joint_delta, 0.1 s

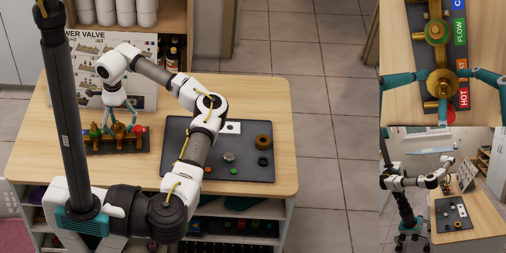R joints 96 11 -85 79 -90 96 -92, 528 99 74, 0 0 -100, 94 -34 0, 50, tips 0 -31 199, 28 15 199, -27 16 199. Torso joints 302. Base. Camera -690 -415 1495, 66 14 -74, 21 -98 1

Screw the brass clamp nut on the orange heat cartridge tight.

R500499500498499501888485t500512497i484492496m516491495 B500500500
